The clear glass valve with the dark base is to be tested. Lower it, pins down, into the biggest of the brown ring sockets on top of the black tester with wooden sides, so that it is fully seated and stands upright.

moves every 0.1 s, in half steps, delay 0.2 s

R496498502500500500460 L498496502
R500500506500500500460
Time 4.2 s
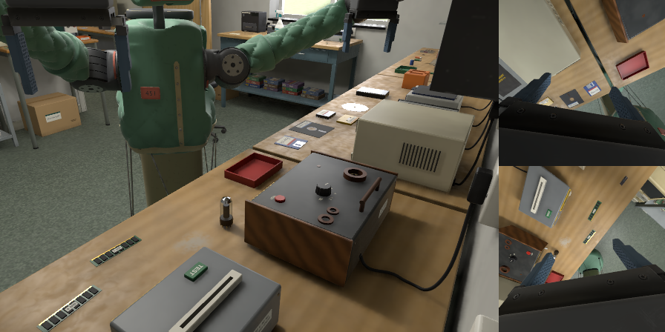C528 R445536366500600500401500483110e348499447 L583541495500600500401500483110e607518615

R506504512500498500460
R516516526500496500468
R529528540500492500500 L496498504
R541540551500488500500
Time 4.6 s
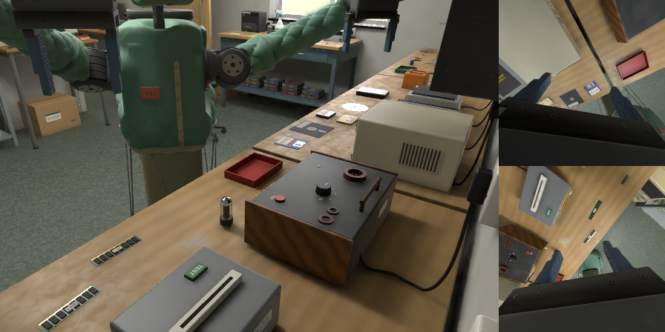C528 R446537368499600500402500482067e348499447 L583541495500600500401500483110e607518615

R551550561500484498500e520514488
R557556567500480498500e522514488
R559558571500476500500e528518484 L498496502
R559560571500474500500e532522481
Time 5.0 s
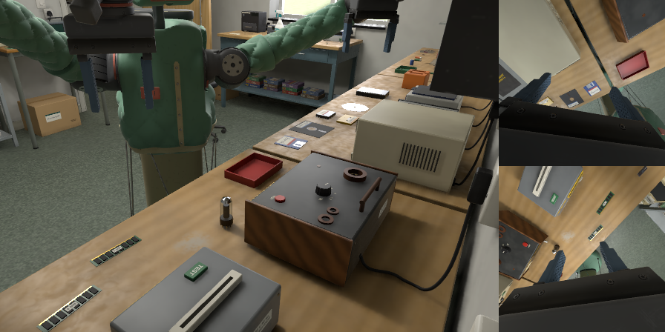C528 R456547379500600500404500472066e348501446 L583541495500600500401500483110e607518615

R559562569500474498500e534524481
R557564569502474498500e538528479
R553566565502474500500e540530479
R551570561500474500500e542532477
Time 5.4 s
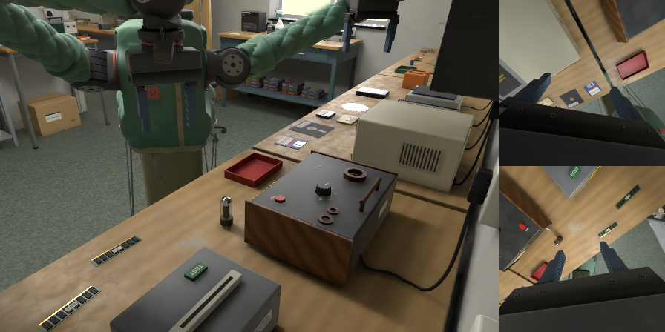C528 R470561394500600500411500454066e352503444 L583541495500600500401500483110e607518615

R549574559500474500500e544534477
R547582559500474498500e546540475
R543582551500474498500e544544477
R537588545500474500500e544548475
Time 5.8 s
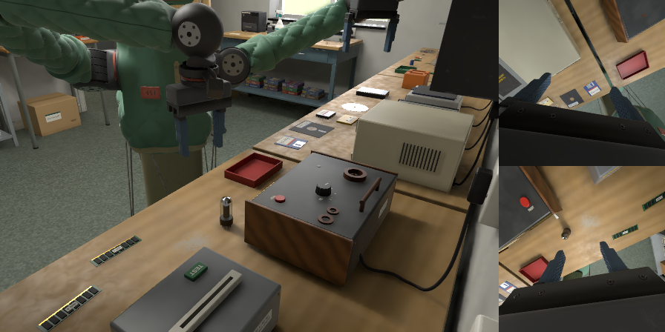C528 R483579408500600500423500436066e360510439 L583541495500600500401500483110e607518615

R529584536500476500500e540548477
R523582530502478498500e536550477
R512566520500484498500
R506550512500488500500 L496496502
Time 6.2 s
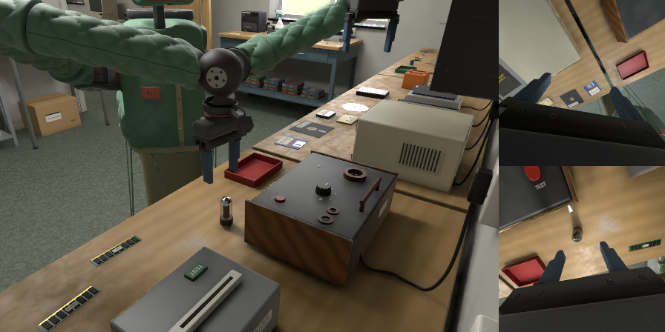C528 R490596416500600500435500424066e365517436 L583541495500600500401500483110e607518615

R502532508500492500500
R500518504
R498506502500498498500
R498500502
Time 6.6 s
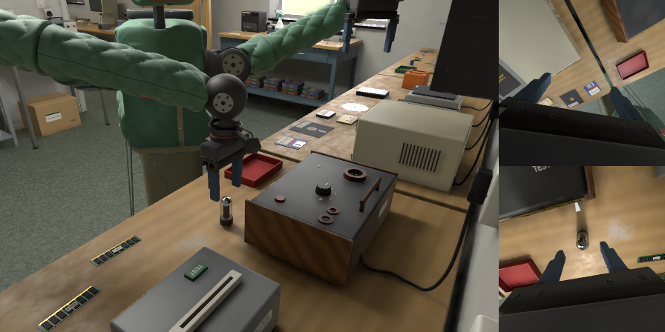C528 R491607418500600500442500419066e368523434 L583541495500600500401500483110e607518615

R496498502500500500500
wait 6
R496494502
hold
hold
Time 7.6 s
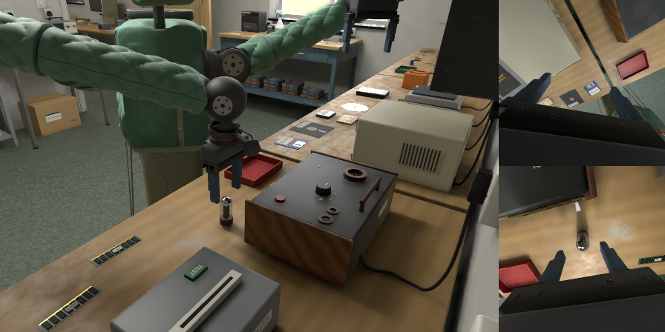C528 R491608418500600500442500419066e368524433 L583541495500600500401500483110e607518615

hold
R498498502
R498504502
R498508502
R498510500
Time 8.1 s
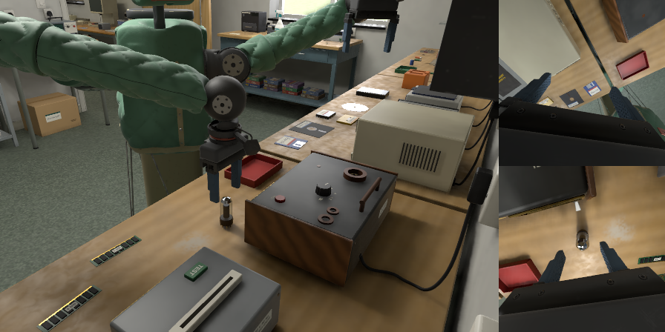C528 R491607418500600500442500419066e368524433 L583541495500600500401500483110e607518615

R498508500
R498508502
R498508502
R498508500498500500500
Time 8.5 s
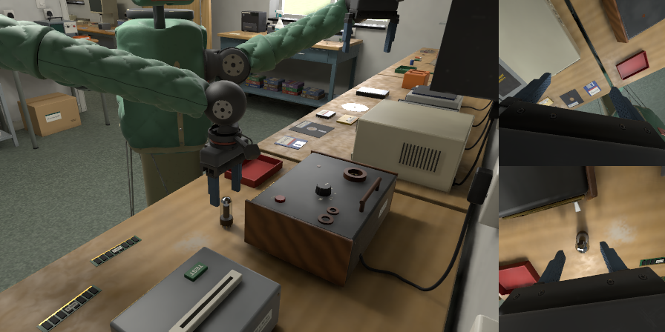C528 R491610418500600500442500419066e368526433 L583541495500600500401500483110e607518615

R498508500
R498508500
R498508502e516508498
R498508502
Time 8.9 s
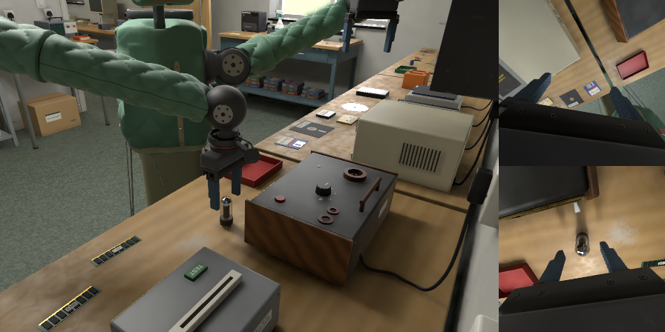C528 R491612418500600500442500419066e368526432 L583541495500600500401500483110e607518615

R498508502
R498508502
R498508502
R498508502
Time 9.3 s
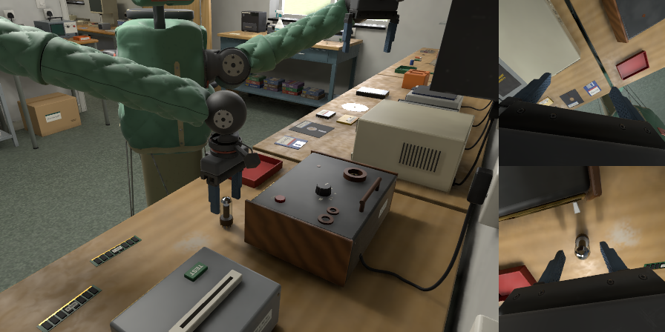C528 R491615418500600500442500419066e369527432 L583541495500600500401500483110e607518615

R498508502
R498508502
R498506502
hold
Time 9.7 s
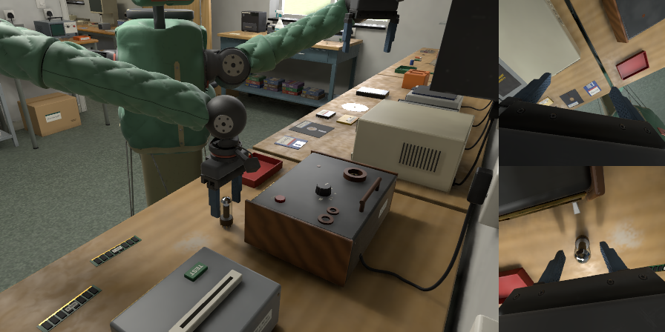C528 R491617418500600500442500419066e369528432 L583541495500600500401500483110e607518615

hold
hold
R496498502500500500460
R496498502500500500460
R498498500500500500460
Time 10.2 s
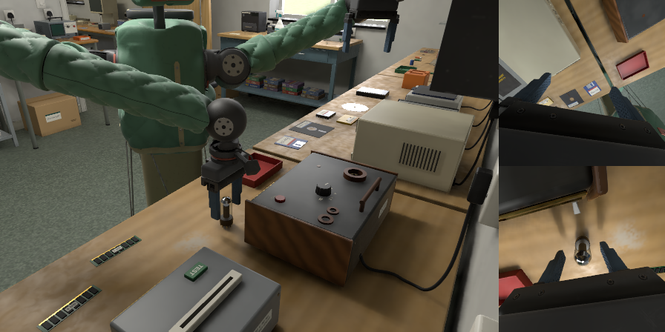C528 R491618418500600500442500419066e370529432 L583541495500600500401500483110e607518615

R498496500500500500473
R498496502
hold
R498496502500500500492
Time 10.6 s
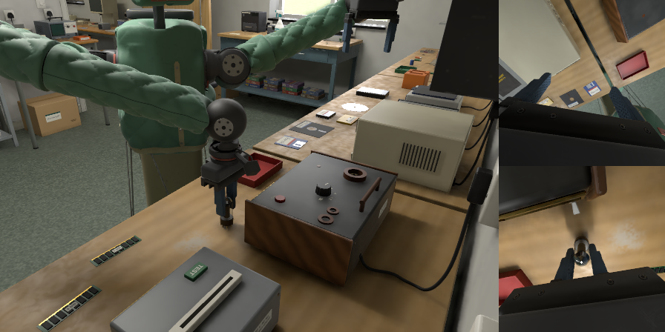C528 R491618418500600500442500419027e369529432 L583541495500600500401500483110e607518615

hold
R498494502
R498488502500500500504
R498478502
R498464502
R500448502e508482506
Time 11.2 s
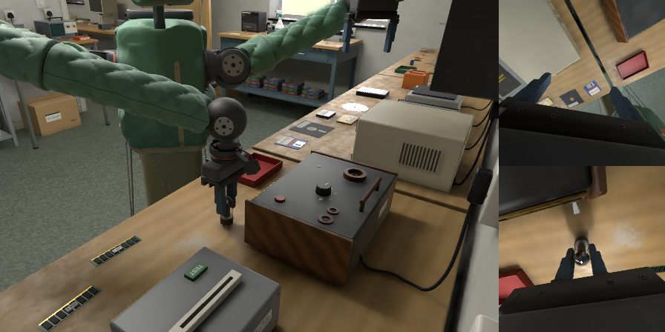C528 R491618418500600500442500419027e370529432 L583541495500600500401500483110e607518615

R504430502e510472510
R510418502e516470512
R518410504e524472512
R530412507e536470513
